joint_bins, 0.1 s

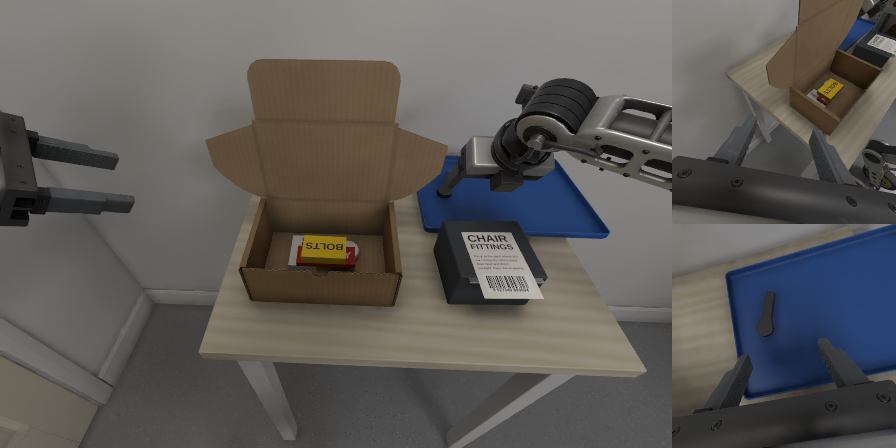R joints 79 49 -85 98 -123 69 56, 567 -229 84, 52 -1 -86, -3 -100 0, 80. L joints 4 53 23 128 -92 83 -30, 402 275 203, 55 -56 -62, -80 -57 -21, 64. Torso joints 340. Base. Head 2 46. Camera 120 3 434, 69 3 -72, 4 -100 0

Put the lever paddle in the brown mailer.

128 116 128 112 130 127 125 185 128 128 128 128 128 128 128 149 128 128 128 128 128 128
